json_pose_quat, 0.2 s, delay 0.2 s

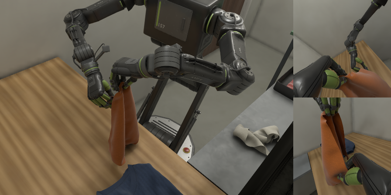R 480 12 183, -32 63 -71, 89 45 -1, 0, tips 15 41 125, 22 50 126, 5 48 126, -12 47 122, -28 49 109. L 541 86 357, 1 -20 -98, -2 98 -20, 0, tips 15 -39 125, 22 -50 126, 7 -50 126, -13 -47 122, -28 -49 109. Base. Camera 1126 504 964, -65 -36 -67, -57 81 11
{"right": {"position": [0.480, 0.012, 0.183], "rotation": [0.327, -0.485, -0.787, -0.198], "gripper": 0.000, "thumb": [0.015, 0.041, 0.125], "index": [0.022, 0.050, 0.126], "middle": [0.005, 0.048, 0.126], "ring": [-0.012, 0.047, 0.122], "little": [-0.028, 0.049, 0.109]}, "left": {"position": [0.541, 0.086, 0.357], "rotation": [0.003, -0.008, 0.995, -0.102], "gripper": 0.000, "thumb": [0.015, -0.039, 0.125], "index": [0.022, -0.050, 0.126], "middle": [0.007, -0.050, 0.126], "ring": [-0.013, -0.047, 0.122], "little": [-0.028, -0.049, 0.109]}, "base": [0.000, 0.000, 0.000]}

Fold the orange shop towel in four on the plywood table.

{"right": {"position": [0.480, -0.015, 0.200], "rotation": [0.298, -0.516, -0.777, -0.204], "thumb": [0.020, 0.078, 0.105], "index": [0.019, 0.030, 0.116], "middle": [0.005, 0.037, 0.120]}, "left": {"position": [0.550, 0.084, 0.359], "rotation": [0.002, -0.074, 0.992, -0.102], "thumb": [0.020, -0.076, 0.106], "index": [0.019, -0.030, 0.116], "middle": [0.005, -0.039, 0.120]}}
